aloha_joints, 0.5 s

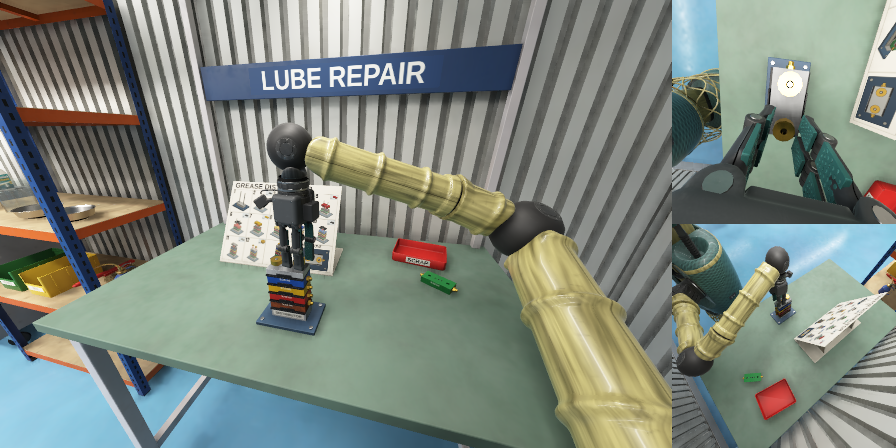R joints 108 22 106 104 -67 -107 -157, 586 70 178, -1 0 -100, 91 -41 -1, 34. Torso joints 408. Base. Camera 143 -3 435, 93 -2 -38, -3 -100 0
[1.881, 0.384, 1.849, 1.822, -1.170, -1.867, -2.747, 0.30, 0.408, 0.000, 0.000, 0.000]

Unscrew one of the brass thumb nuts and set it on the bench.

[1.965, 0.405, 1.745, 1.827, -1.120, -1.779, -1.977, 0.13, 0.408, 0.000, 0.000, 0.000]
